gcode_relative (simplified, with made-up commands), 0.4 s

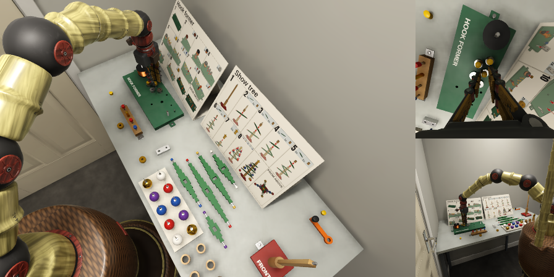R 670 403 63, 0 1 -100, 97 25 0, 20. Base. Camera 350 -272 877, 32 33 -89, 73 -69 1

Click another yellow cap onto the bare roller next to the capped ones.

G91 G1 X-35.3 Y23.8 Z18.6 A0.1 B0.1 C9.9 S31.8
